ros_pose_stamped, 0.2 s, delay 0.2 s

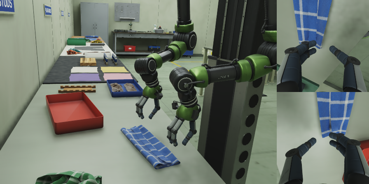R 271 -135 892, 24 0 -97, 97 -1 24, 34, tips 0 -26 146, 12 25 147, -12 25 146. L 284 134 892, 24 0 -97, -97 1 -24, 34, tips 0 26 146, 12 -25 147, -12 -25 147. Base. Camera 814 765 1316, -46 -84 -29, -88 47 4
right_pose: {position: {x: 0.2709, y: -0.1345, z: 0.8921}, orientation: {x: 0.704, y: 0.700, z: 0.086, w: 0.083}}
right_gripper: {position: 0.0343}
right_thumb: {thumb_x: 0.0000, thumb_y: -0.0265, thumb_z: 0.1458}
right_index: {index_x: 0.0115, index_y: 0.0247, index_z: 0.1470}
right_middle: {middle_x: -0.0115, middle_y: 0.0251, middle_z: 0.1465}
left_pose: {position: {x: 0.2836, y: 0.1343, z: 0.8924}, orientation: {x: -0.700, y: 0.704, z: -0.085, w: 0.085}}
left_gripper: {position: 0.0345}
left_thumb: {thumb_x: 0.0000, thumb_y: 0.0264, thumb_z: 0.1457}
left_index: {index_x: 0.0115, index_y: -0.0254, index_z: 0.1468}
left_middle: {middle_x: -0.0115, middle_y: -0.0249, middle_z: 0.1467}
base: {forward: 0.0000, left: 0.0000, turn_left: 0.000}

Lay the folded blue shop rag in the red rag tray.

right_pose: {position: {x: 0.3060, y: -0.1059, z: 0.8919}, orientation: {x: 0.704, y: 0.700, z: 0.086, w: 0.083}}
right_gripper: {position: 0.0380}
right_thumb: {thumb_x: 0.0000, thumb_y: -0.0285, thumb_z: 0.1458}
right_index: {index_x: 0.0115, index_y: 0.0267, index_z: 0.1470}
right_middle: {middle_x: -0.0115, middle_y: 0.0271, middle_z: 0.1465}
left_pose: {position: {x: 0.3156, y: 0.1177, z: 0.8912}, orientation: {x: -0.701, y: 0.703, z: -0.084, w: 0.084}}
left_gripper: {position: 0.0382}
left_thumb: {thumb_x: 0.0000, thumb_y: 0.0284, thumb_z: 0.1457}
left_index: {index_x: 0.0115, index_y: -0.0274, index_z: 0.1468}
left_middle: {middle_x: -0.0115, middle_y: -0.0269, middle_z: 0.1468}
base: {forward: 0.0000, left: -0.0001, turn_left: 0.000}
